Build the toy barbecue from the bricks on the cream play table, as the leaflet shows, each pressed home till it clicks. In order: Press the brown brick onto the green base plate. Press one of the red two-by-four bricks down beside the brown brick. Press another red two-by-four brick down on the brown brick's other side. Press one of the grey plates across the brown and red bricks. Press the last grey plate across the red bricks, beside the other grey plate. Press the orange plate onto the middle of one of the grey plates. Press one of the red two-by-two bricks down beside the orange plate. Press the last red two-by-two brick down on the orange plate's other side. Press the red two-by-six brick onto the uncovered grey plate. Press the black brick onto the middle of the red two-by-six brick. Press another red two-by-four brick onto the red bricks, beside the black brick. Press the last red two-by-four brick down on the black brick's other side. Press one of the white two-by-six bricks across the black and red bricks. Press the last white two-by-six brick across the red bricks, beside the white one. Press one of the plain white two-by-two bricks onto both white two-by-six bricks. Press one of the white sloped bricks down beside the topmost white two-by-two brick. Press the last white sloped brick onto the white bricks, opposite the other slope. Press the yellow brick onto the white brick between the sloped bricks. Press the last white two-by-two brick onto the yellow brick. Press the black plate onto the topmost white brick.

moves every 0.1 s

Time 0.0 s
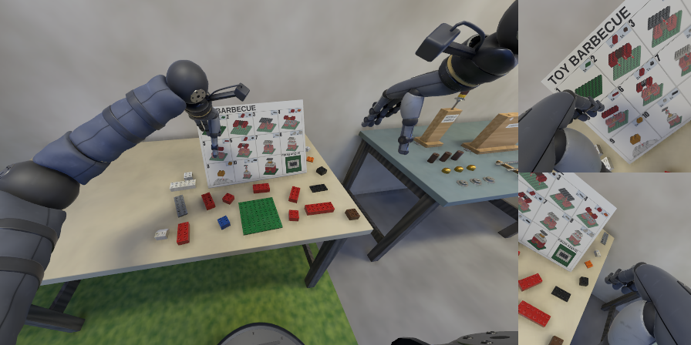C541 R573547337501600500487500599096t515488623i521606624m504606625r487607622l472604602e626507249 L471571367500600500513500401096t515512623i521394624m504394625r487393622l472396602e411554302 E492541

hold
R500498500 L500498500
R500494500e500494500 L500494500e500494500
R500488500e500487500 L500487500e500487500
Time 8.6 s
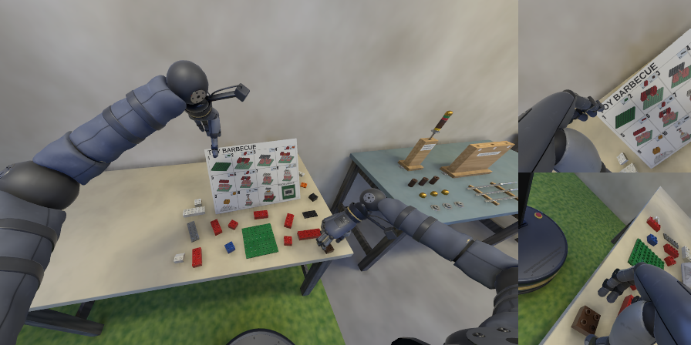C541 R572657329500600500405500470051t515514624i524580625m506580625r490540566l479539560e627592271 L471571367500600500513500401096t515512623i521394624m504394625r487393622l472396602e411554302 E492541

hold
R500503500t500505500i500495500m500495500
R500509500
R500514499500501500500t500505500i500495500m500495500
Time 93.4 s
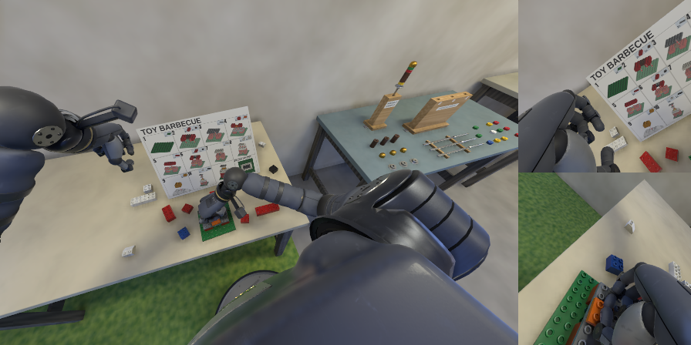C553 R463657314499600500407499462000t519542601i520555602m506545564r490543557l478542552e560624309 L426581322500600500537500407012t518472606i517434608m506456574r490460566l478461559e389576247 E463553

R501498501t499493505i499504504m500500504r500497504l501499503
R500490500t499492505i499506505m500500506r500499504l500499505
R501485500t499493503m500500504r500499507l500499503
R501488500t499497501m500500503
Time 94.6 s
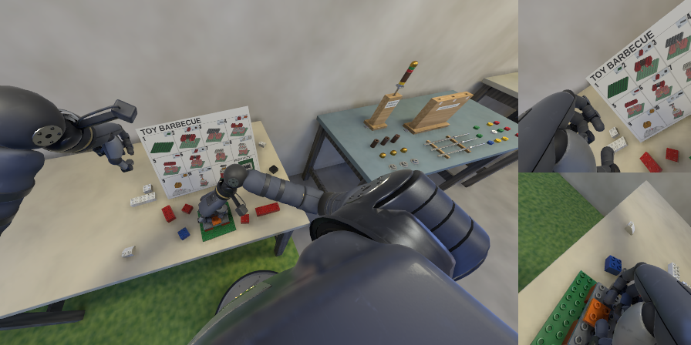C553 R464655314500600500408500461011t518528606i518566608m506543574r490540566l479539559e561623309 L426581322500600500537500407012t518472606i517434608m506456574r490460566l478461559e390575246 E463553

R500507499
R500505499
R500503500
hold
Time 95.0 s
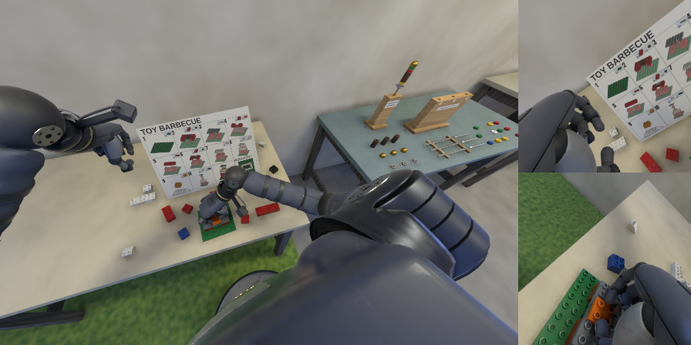C553 R464657314500600500408500460011t518528606i518566607m506543574r490540566l478539559e561623309 L426581322500600500537500407012t518472606i517434608m506456574r490460566l478461559e390575247 E463553

hold
Rt500504500i500496500
Rt500505500
Ri501495500
Rt500499500i500499500
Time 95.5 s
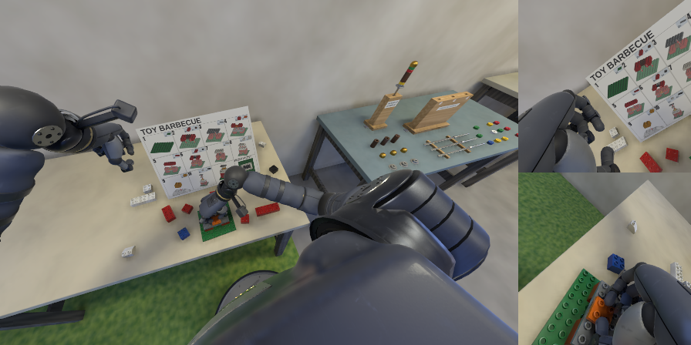C553 R464657314500600500408500460007t518531607i518563608m506543574r490540566l478539559e561623309 L426581322500600500537500407012t518472606i517434608m506456574r490460566l478461559e390576247 E463553

Rt500501499i500498499m500500499r500500498l501500499
Rt500503498i500496498m500500497r500500497l501500497
Rt500502499i500498499r500500497
Rm500500497r500500497l500500497
Rt500502499m500500497r500500497
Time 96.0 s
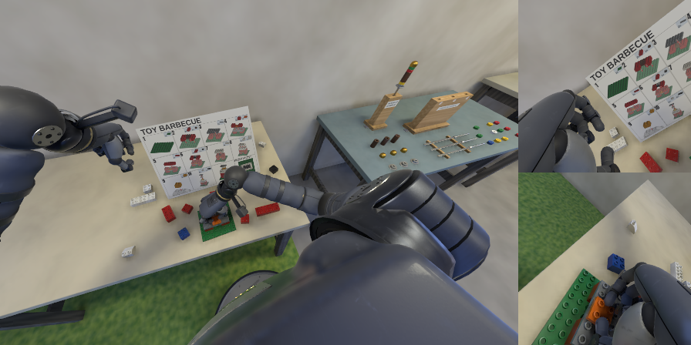C553 R464657314500600500408500460007t518531606i518563607m507543571r490540563l479539556e561623309 L426581322500600500537500407012t518472606i517434608m506456574r490460566l478461559e390575247 E463553

Rm500500497r500501498l500501498
hold
hold
R500499500
R500498500
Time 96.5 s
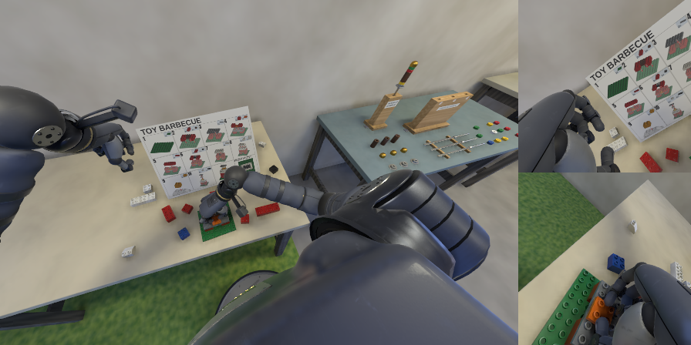C553 R464657314500600500408500460007t518531606i518563607m507543568r490541561l479540555e561623309 L426581322500600500537500407012t518472606i517434608m506456574r490460566l478461559e390576247 E463553

R498497499
R497498498500501500500
hold
hold
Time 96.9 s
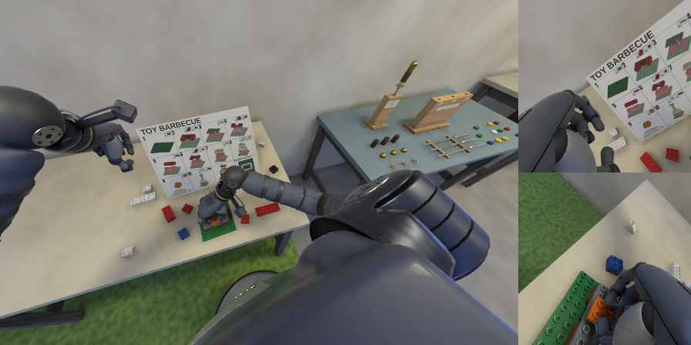C553 R464656313500600500408500461007t518531606i518563607m507543568r490541561l479540555e560623309 L426581322500600500537500407012t518472606i517434608m506456574r490460566l478461559e390575247 E463553

hold
R500501500500500499500
R500502500
R500502500
R500503500
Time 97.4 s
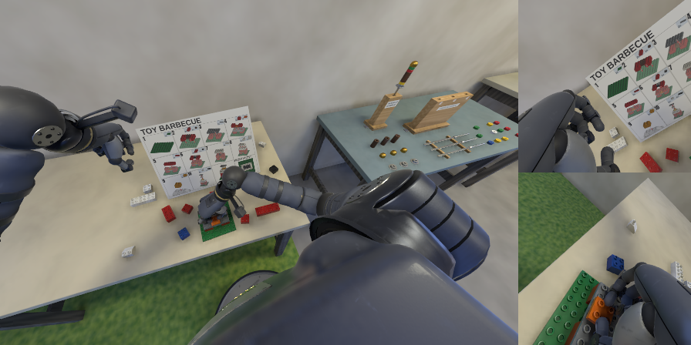C553 R464657313501600500408501461007t518531606i518563607m507543568r490541561l479540555e560623309 L426581322500600500537500407012t518472606i517434608m506456574r490460566l478461559e390575246 E463553

hold
hold
R501504500i501497499r500501499
R501506500
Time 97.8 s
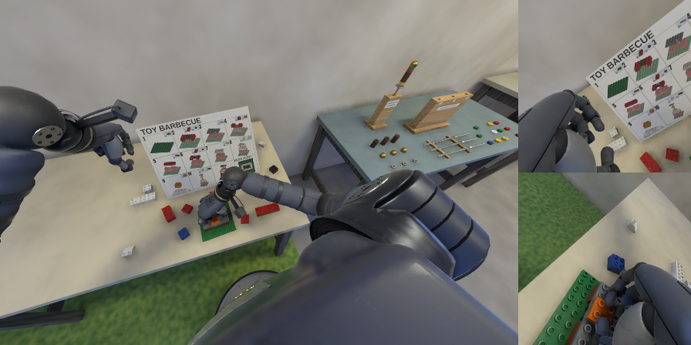C553 R464657313501600500408501461007t518531606i518563607m507543568r490541561l479540554e560623309 L426581322500600500537500407012t518472606i517434608m506456574r490460566l478461559e390576247 E463553

R501508500500500499500t500503499
R502510499i501496499m500501498r499500499l500500499
R502509499t500504499r499501498
R502510499i501495499m500500497l500501498
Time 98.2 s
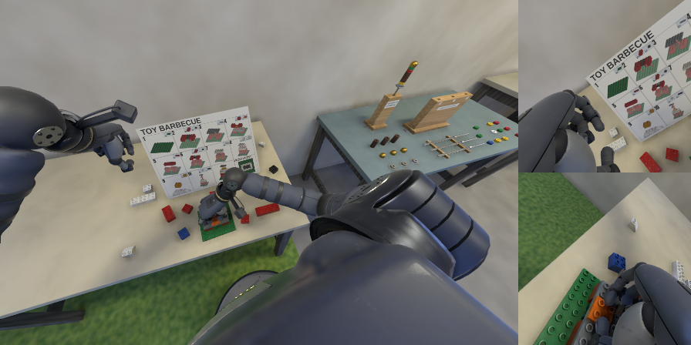C553 R463658314500600500408500461008t518531606i518563607m507544567r490542559l478540554e560623309 L426582322500600500537500407012t518472606i517434608m506456574r490460566l478461559e390576247 E463553

Rt500505499m500500497r500501498
Ri501494499r500501498l500501498
Rm500501498r500501498
hold
R502509499t500504499i500495499
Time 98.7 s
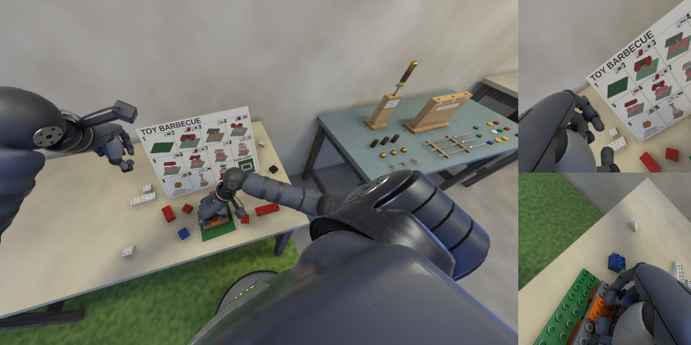C553 R463658314500600500408500461008t518531606i518563607m507545563r490543556l478542551e560623309 L426582322500600500537500407012t518472606i517434608m506456574r490460566l478461559e389576247 E463553

R501505500t500501500i500498500
R500501500500500500500t500499500i500501500m500499501r500500501
R500500501t500498500i500502500
hold
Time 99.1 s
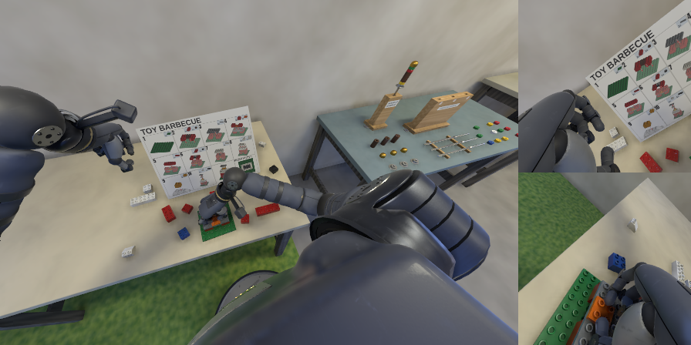C553 R464658313500600500408500461009t518530606i518564607m507544564r490543557l478542551e560623309 L426581322500600500537500407012t518472606i517434608m506456574r490460566l478461559e390575246 E463553

hold
R500497500
R500491500
R500485500t500499500m500500505r500500502l501499504e497499502
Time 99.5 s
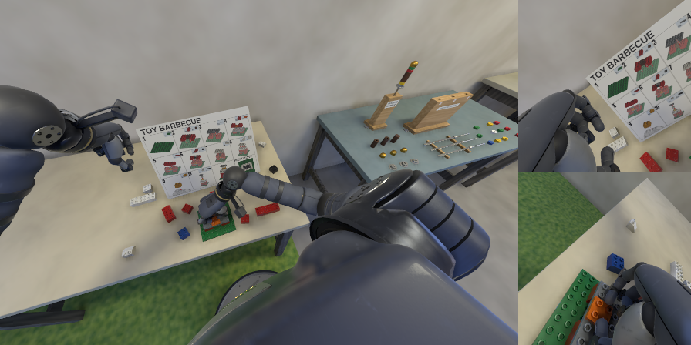C553 R464656314500600500408500461010t518529606i518565607m507544564r490543557l478542551e560623309 L426581322500600500537500407012t518472606i517434608m506456574r490460566l478461559e390575247 E463553

R500483500i500501501m500500506r500497504l500499503e496499502
R500484499m500499507r500498504l501498506
R500491500i499501501m500500505l500499504
R500497500m500500504r500500502l501499504
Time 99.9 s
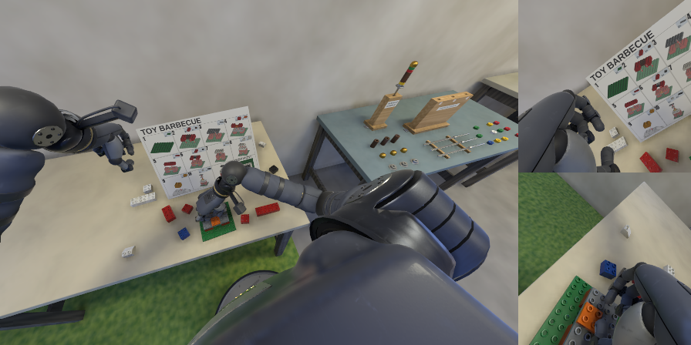C553 R464650314500600500408500462011t518528606i518566608m507543572r490541562l479539557e559623310 L426582322500600500537500407012t518472606i517434608m506456574r490460566l478461559e390576247 E463553

R500500500r500500502l500500502
Rt499500501r500500502
Rr500500502
Rt500497505i500504506m499500505
Rt501487514i500516515m499501521r500499501
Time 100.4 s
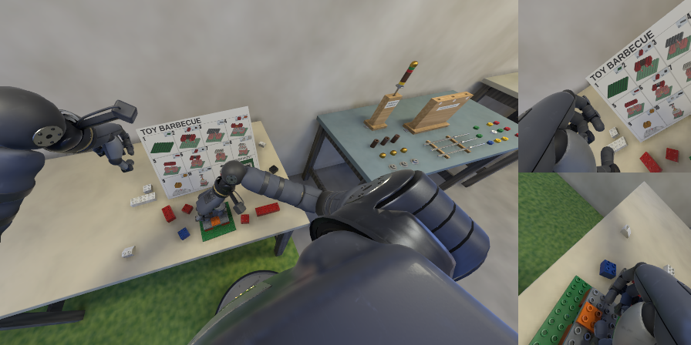C553 R464650314500600500408500461015t518526610i517569612m506543577r490541565l478539559e559623310 L426582322500600500537500407012t518472606i517434608m506456574r490460566l478461559e390576246 E463553

Rt502473517i503530516m498522542r500499501
Rt499469512i504530509m500555544
Rt499475503i506521501m501553527r500500501
Rt497487499m502539508
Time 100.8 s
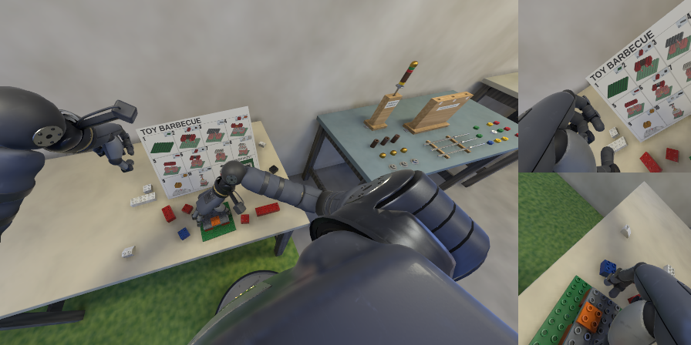C553 R464650314500600500408500461092t517492624i522604625m506595626r490540566l478539559e559623310 L426582322500600500537500407012t518472606i517434608m506456574r490460566l478461559e390576246 E463553

Rt498494498m501517500
Rt498497499i501501500
R501499500t499505501i501493501m500496499
R506497501500501500500t499514501i500485501m500489499
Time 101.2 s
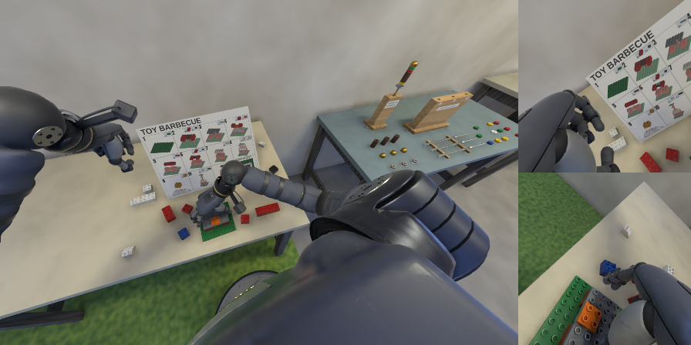C553 R464650314500600500408500462094t515492624i524600626m506602625r490540566l478539559e559622310 L426582322500600500537500407012t518472606i517434608m506456574r490460566l478461559e390576246 E463553

R513495501500504500500m500489500
R526496503500509500500t500511500i500490500m500487501
R538499505500515500500t500511500i500489500m500488500
R540502504500517500500t500511500i500490500m500488500
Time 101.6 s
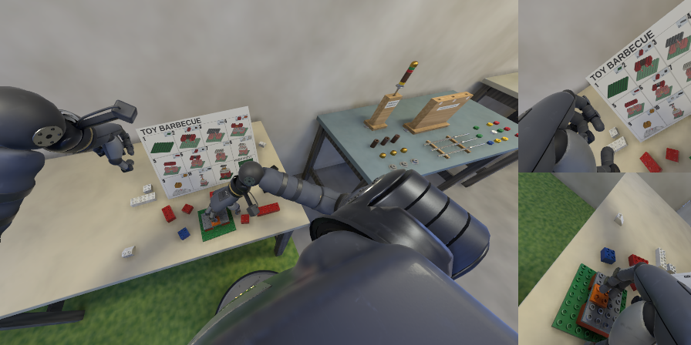C553 R477649315500600500403500478062t515508625i523584626m506585625r490540566l478539559e571621307 L426582322500600500537500407012t518472606i517434608m506456574r490460566l478461559e390576246 E463553

R537504504500515500500t500505500i500496500m500495500
R529506503500512500500t500503500i500498500m500496500
R522506502500509499500i500498500m500499500e523494484
R515506502500505499500t501506499i500496499m500497499r500501498l501500499e515496488
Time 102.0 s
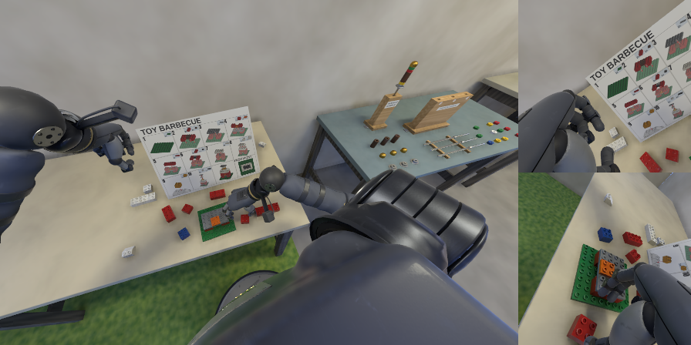C553 R489651316500600500400500494053t515513625i523580626m506581625r490540566l478539559e586618300 L426582322500600500537500407012t518472606i517434608m506456574r490460566l478461559e390576246 E463553

R510506501500502500500t500501500i500499500m500499500r500501500l501500500e510497493
R506505501500501500500r500500501e506498497
Rt500499500
R500501500
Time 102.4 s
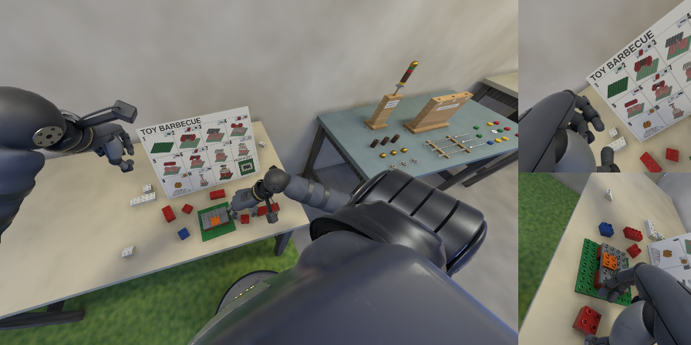C553 R491653317500600500400500496050t515514624i523579626m506580625r490540566l479539559e589616298 L426582322500600500537500407012t518472606i517434608m506456574r490460566l478461559e390576246 E463553

hold
hold
R500507500501501500500t500504500i500496500m500496500
R500513501t500505500i500495500m500495500
R500516501t500505500i500495500m500495500
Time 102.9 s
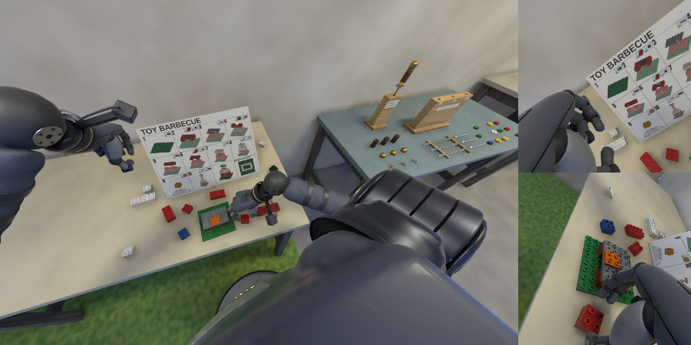C553 R491656317500600501400500496044t515517624i523576626m506577625r490540567l479539559e589617296 L426582322500600500537500407012t518472606i517434608m506456574r490460566l478461559e390576246 E463553

R500514500t500504500i500494500m500495500
R500510500t500504500i500494500m500495500
R500506500i500494500m500495500
Rt500503500i500494500m500495500
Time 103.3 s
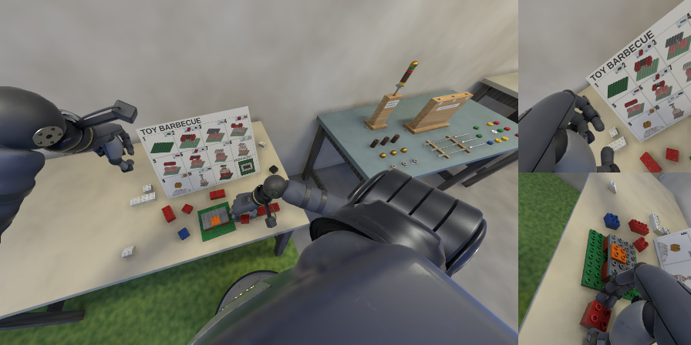C553 R491661317500600501400500496033t515522624i523569626m506570625r490540567l479539559e589617295 L426582322500600500537500407012t518472606i517434608m506456574r490460566l478461559e390576246 E463553

Rt500504500i500494500m500495500
R500500500i500494500m500495500
Rt500499500i500499500m500497500
R500498500t501511498i499494498m500495498r500500498
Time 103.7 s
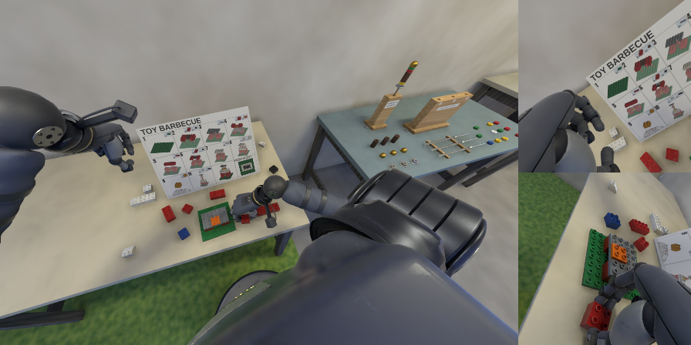C553 R491661317500600501400500496029t515522625i524565626m506566626r490540567l479539559e589617295 L426582322500600500537500407012t518472606i517434608m506456574r490460566l478461559e390576246 E463553

R500489500t502523494i498489496m500491496r500500497l500500497
R499476500500501500500t503532489i498485494m500488494r500500497
R492460498500509500500i498485495r500500497
R484453496500518500500i498484495m499487495r500500497l501500498
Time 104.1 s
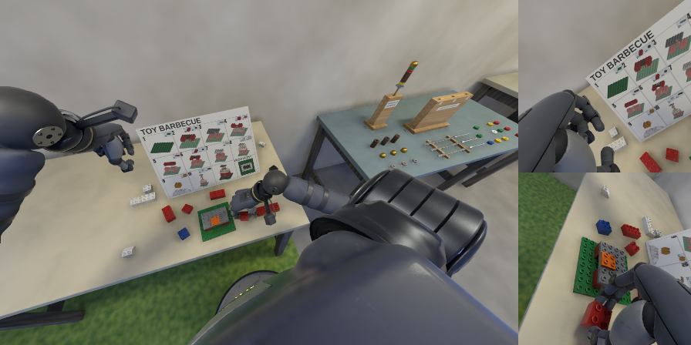C553 R489650316500600501400500502026t516524624i523565625m507565625r490540563l479540556e588618297 L426582322500600500537500407012t518472606i517434608m506456574r490460566l478461559e390576246 E463553

R475464494500526500500r500500497l501501498e458527487
R468480494500532500500t502529490r500500497l500501498e446532476
R467492494500535500500
R468500494500535500500i498482494m500485494r500501497l500500498
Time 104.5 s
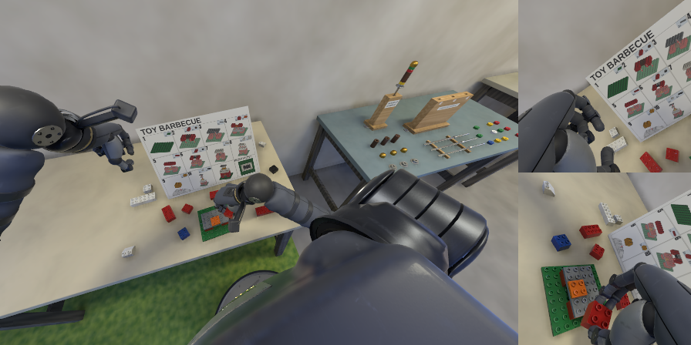C553 R477640314500600500411500546026t515525624i523565626m506566625r490540560l479540554e567629288 L426581322500600500537500407012t518472606i517434608m506456574r490460566l478461559e390575247 E463553

R468505493500535499500e449514473
R468508493500534499500t503529490i498483494l500501498e455506490
R470511494500531500500r499501498e460503497
R472512495501526500500e463502490
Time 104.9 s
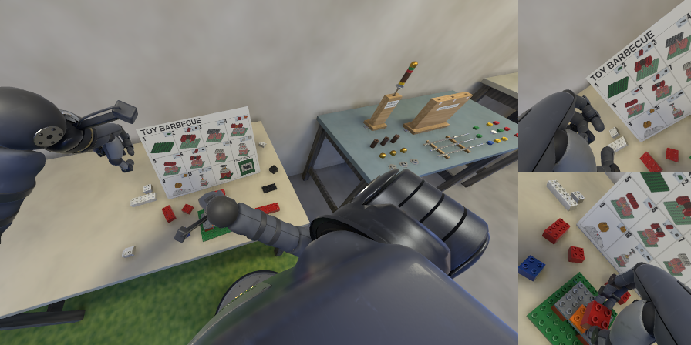C553 R464643312500600500445500584025t515525624i524565626m507566625r490541557l478541552e547633281 L426582322500600500537500407012t518472606i517434608m506456574r490460566l478461559e390576247 E463553

R477512495501519500500e470501486
R483511495500513500500r500502499l500500499
R491508497500507500500
R496505499500503500500
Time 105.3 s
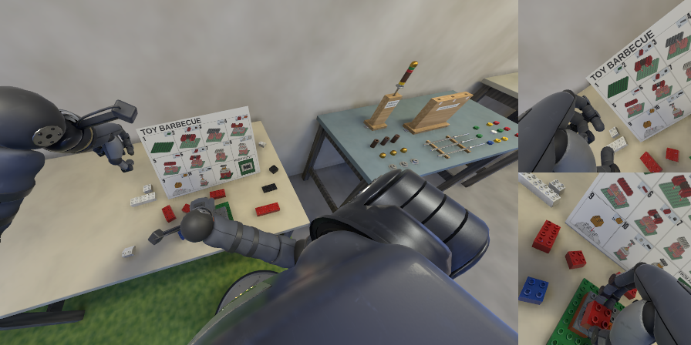C553 R456648310501600500465500594025t515525624i524565626m507566625r490543556l478542551e537633277 L426582322500600500537500407012t518472606i517434608m506456574r490460566l478461559e390576247 E463553

R499503500
hold
hold
hold
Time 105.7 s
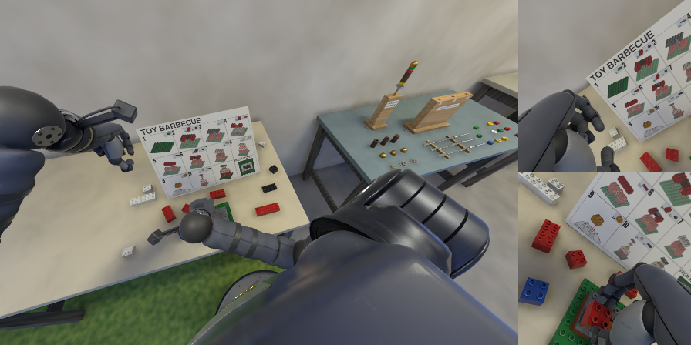C553 R456648310500600500466500594025t515525624i524565626m507566625r490543556l478541551e537633276 L426582322500600500537500407012t518472606i517434608m506456574r490460566l478461559e390576247 E463553

R501503500500503500500
R501506500500505500500t504529490m498485494
R501506500
R502506500500501500500
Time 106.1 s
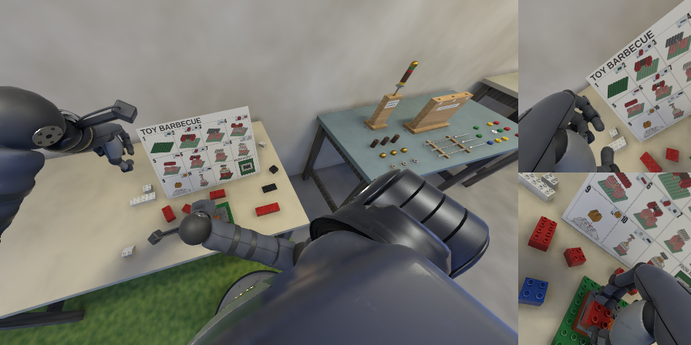C553 R456651310500600500470500595025t516524624i524565626m506565625r490543556l478541551e537633275 L426582322500600500537500407012t518472606i517434608m506456574r490460566l478461559e390576247 E463553

R502505501
R501504501
R500505500
R501507500
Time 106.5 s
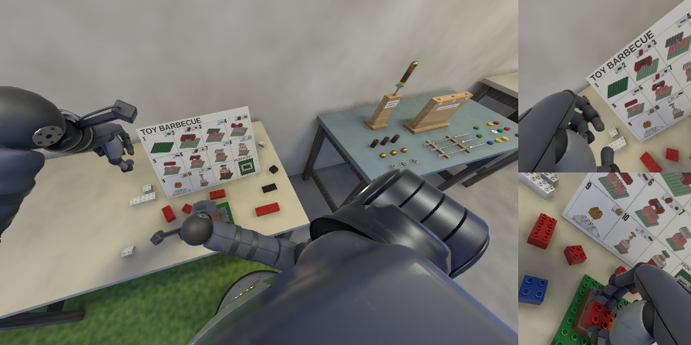C553 R456652310500600501470500595025t515524624i524564626m506565625r490543556l478541551e538634275 L426581322500600500537500407012t518472606i517434608m506456574r490460566l478461559e390576247 E463553

R501508500
R501509500
R501508500
R501509499
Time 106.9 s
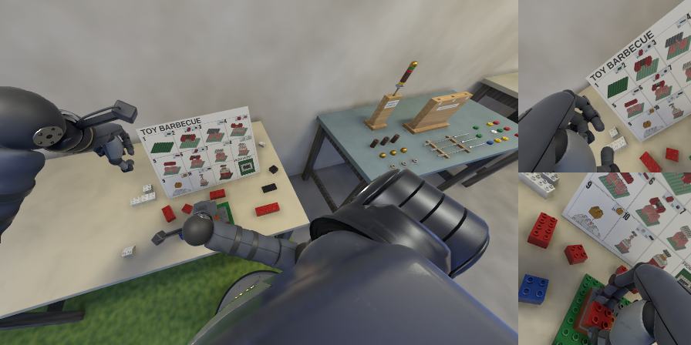C553 R456653311499600501470499595025t515524624i524564625m506565625r490543556l478541551e538634275 L426581322500600500537500407012t518472606i517434608m506456574r490460566l478461559e389576247 E463553

hold
R501509500
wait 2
R501504500t501516497i499492498m500493498
R501501500t500501500i500500501m500499500
R500501500t500498500i500501500m500501500
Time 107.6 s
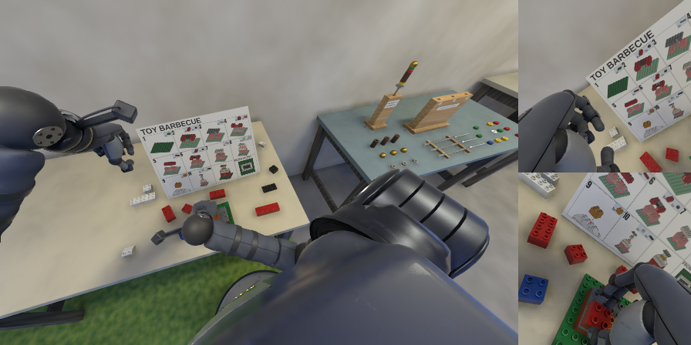C553 R456653311500600500470500595027t515523624i524565626m506565625r490543556l478541551e538634274 L426582322500600500537500407012t518472606i517434608m506456574r490460566l478461559e390576247 E463553

R501501500t500498500i500502500m500503500
R501500500t500497499i500504499m500504499
R500497500t500493500i500510500m500508500r500499502l500499501
R499487500t500491500i500513500m500511500r500496504l501498505
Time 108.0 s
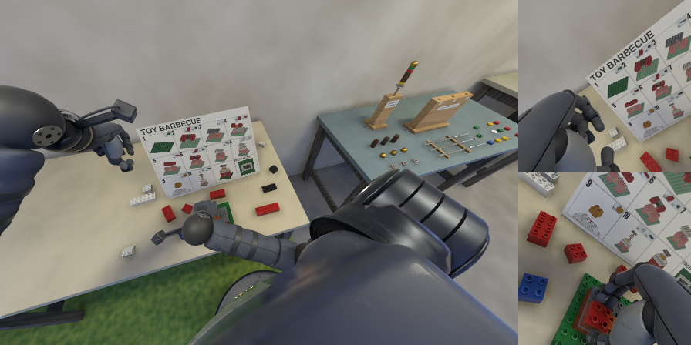C553 R456653311500600500470500595037t515519624i524570625m506571625r490543556l478541551e538634274 L426581322500600500537500407012t518472606i517434608m506456574r490460566l478461559e390575247 E463553

R498477501500499501500t500495501r500499505l501499504
R491470507500491500500t500498500m500505500r500499503l501498504
R481469513500482500500r500501504l500499504e482494528
R474483518500474500500l500500504e489493537
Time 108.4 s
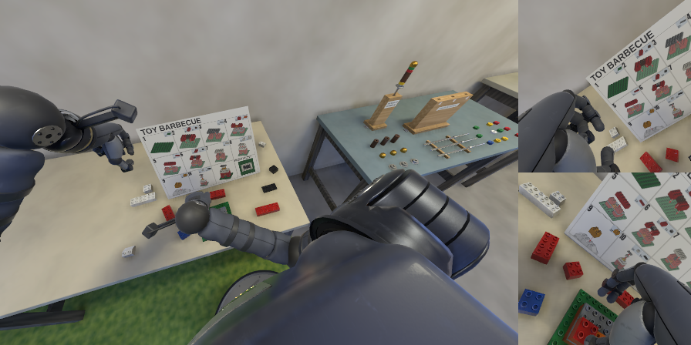C553 R452641314500600500457500590051t515513624i524580626m506579625r490541561l479539556e532632281 L426581322500600500537500407012t518472606i517434608m506456574r490460566l478461559e390576247 E463553

R471502520500469500500i499500500r500501503e502490551
R472513519500467500500r500500502e510484563
R474516519500467501500e512477564
R476518518499471501500r500499501e507479546
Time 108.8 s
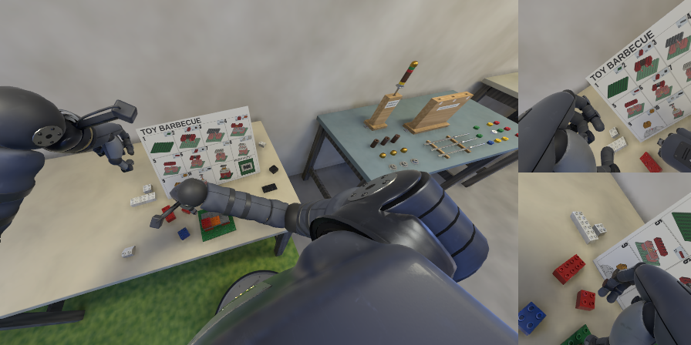C553 R440644322501600501420500560051t515514624i523580626m506579625r490541565l478539559e534625305 L426582322500600500537500407012t518472606i517434608m506456574r490460566l478461559e390576246 E463553

R479519515499477501500r500499501e500485527
R483518511500483501500e497492514
R488515508500489501500
R493510504499494501500
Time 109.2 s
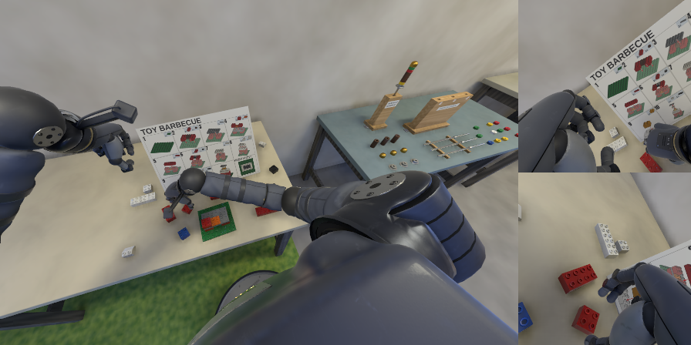C553 R432651327500600501407500536051t515514624i523580626m506579625r490540566l478539559e533620313 L426582322500600500537500407012t518472606i517434608m506456574r490460566l478461559e390576246 E463553

R498506502
R500503501
R500501500500500500500
hold
hold
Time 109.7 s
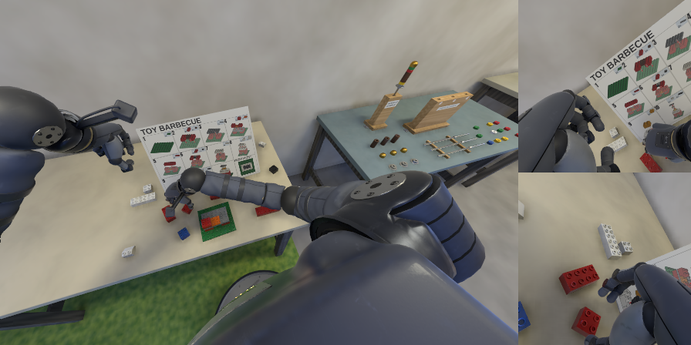C553 R431653328500600500406500534051t515514624i523580626m506579625r490540566l478539559e532620314 L426582322500600500537500407012t518472606i517434608m506456574r490460566l478461559e390576247 E463553

R501507500t500504500i500496500m500496500
R502514500t500505500i500495500m500495500
R501517500t500505500i500495500
R501515500501500500500t500504500i500494500m500495500
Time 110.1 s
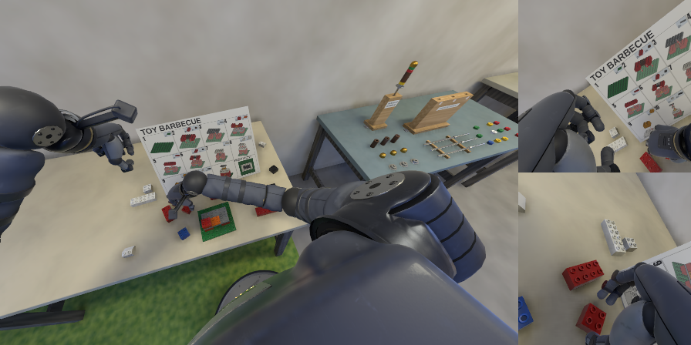C553 R432658328500600500406500534042t515518624i523575626m506575625r490540566l478539559e533621313 L426582322500600500537500407012t518472606i517434608m506456574r490460566l478461559e390576246 E463553

R500510500t500504500i500494500m500496500
R500506500i500494500m500495500
Rt500504500i500494500m500496500
Rt500504500i500494500m500496500
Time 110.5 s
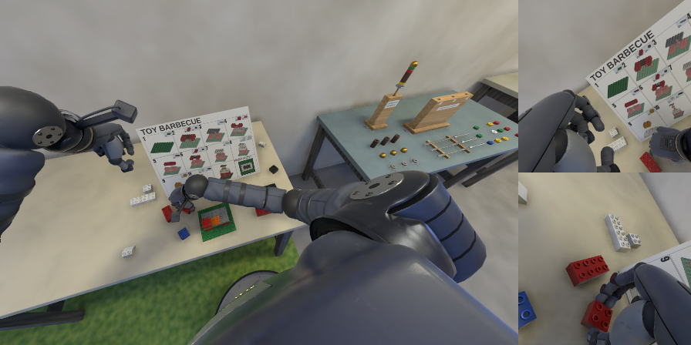C553 R432661328500600501406500534032t515522624i523568626m506569625r490540566l478539559e534622312 L426582322500600500537500407012t518472606i517434608m506456574r490460566l478461559e390576246 E463553

R500500500t500504500i500494500m500496500
Rt500499500i500499499m500496500
R500498500t500501500i500497499m500501500
R500488500t501513497i499493498m500496498r500500499l501500499
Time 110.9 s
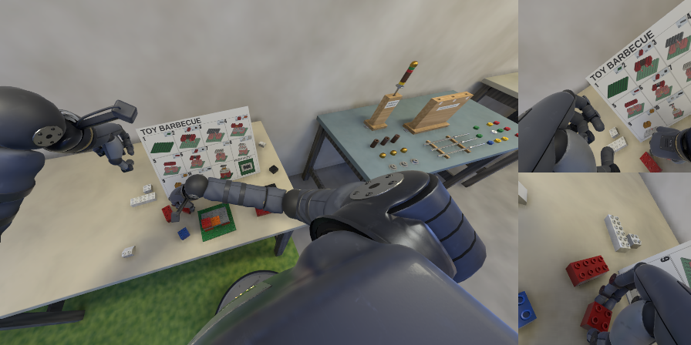C553 R432661328500600501406500534030t515521625i524565625m506566625r490540566l478539559e534622312 L426582322500600500537500407012t518472606i517434608m506456574r490460566l478461559e390576247 E463553

R502475499500501500500t502525494i499488497m500492497r500500497l501500498
R509461497500506500500t503531490i498484495m499487495l501500497
R520453494500513500500m499487495r500500497
R535462490500523500500t503529490i497482494m499486494r500500497l500500498
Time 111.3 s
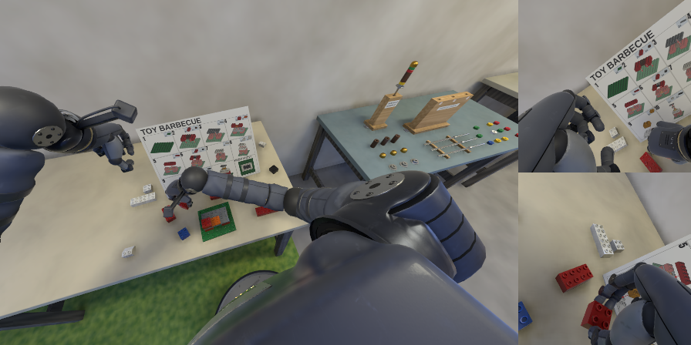C553 R436645326499600501410499543026t515525624i524565626m506566625r490540563l479540556e535621313 L426582322500600500537500407012t518472606i517434608m506456574r490460566l478461559e390576246 E463553

R547478486499530499500r500500497l500500498
R551492485499534499500r500500497l500500498
R550501485500534499500e522514473
R546507486500530499500t504530490r500501497l500501498
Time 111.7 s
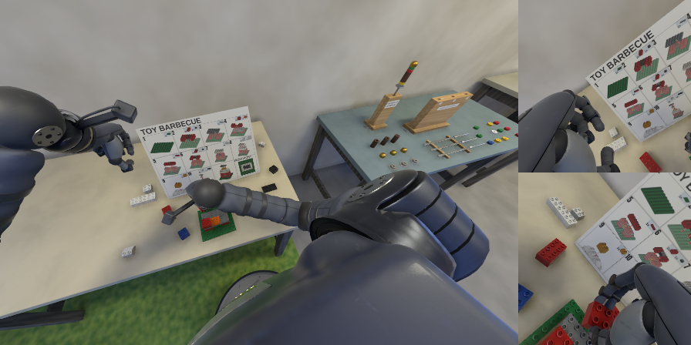C553 R457640320499600500440499580026t515525624i524565626m506566625r490540559l479540554e544627302 L426582322500600500537500407012t518472606i517434608m506456574r490460566l478461559e390576247 E463553

R541511488500525499500
R531512491500517499500
R521511494500510499500m499487495r500501499l500501498
R512508496500505499500
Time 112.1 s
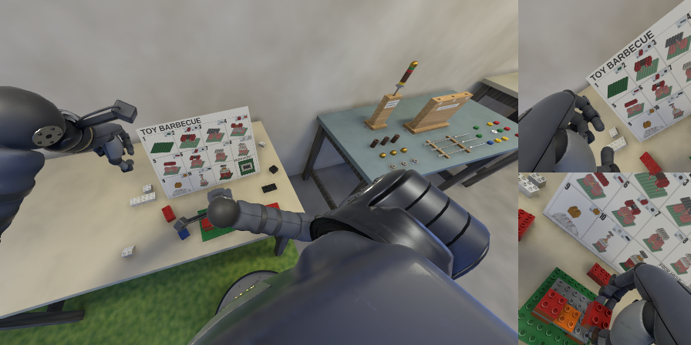C553 R470644316499600500464499593026t515524624i524565626m506566625r490541557l478541552e553630294 L426582322500600500537500407012t518472606i517434608m506456574r490460566l478461559e390576247 E463553

R505505498500502499500
Rr499501499
R500501500
hold
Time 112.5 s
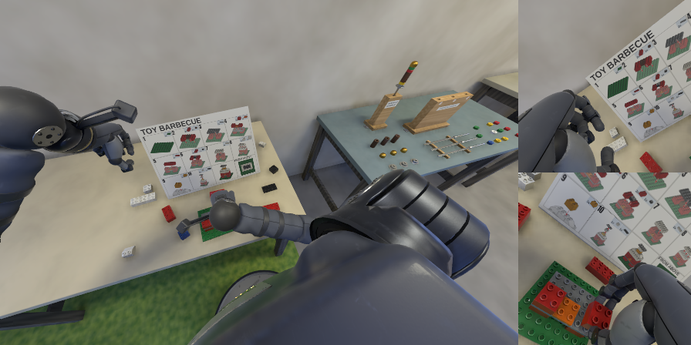C553 R472645316500600500465500594026t515524624i524565626m506566625r490542556l478541551e554630293 L426582322500600500537500407012t518472606i517434608m506456574r490460566l478461559e390576246 E463553

hold
R500509500500502500500
R499518501499505500500
R499516500
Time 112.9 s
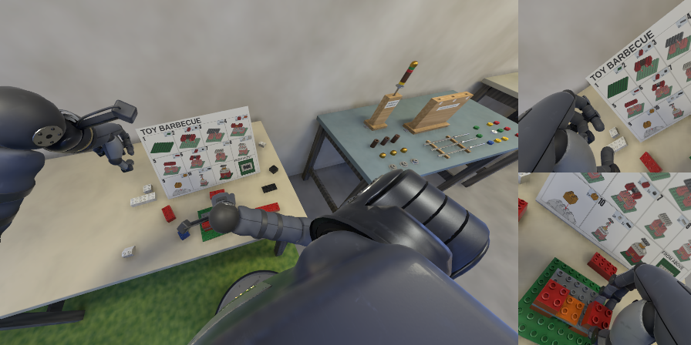C553 R472650316500600499469501595026t515524624i524565626m506566625r490542556l478541551e555631291 L426582322500600500537500407012t518472606i517434608m506456574r490460566l478461559e390576246 E463553

R499508499
R499505499
R500505500
R500505500
